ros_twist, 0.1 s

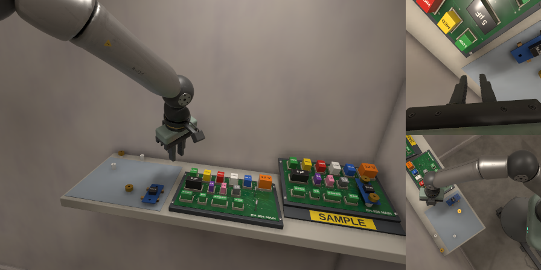R 678 43 82, 21 31 -93, -96 -9 -25, 23. Base. Camera 323 -486 401, 61 70 -37, 77 -63 6

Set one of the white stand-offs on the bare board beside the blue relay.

twist: {linear: {x: -0.050, y: 0.229, z: 0.005}, angular: {x: 0.86, y: 0.02, z: -0.87}}
gripper: {position: 0.023}
cmd_vel: {linear: {x: 0.000, y: 0.000}, angular: {z: 0.00}}
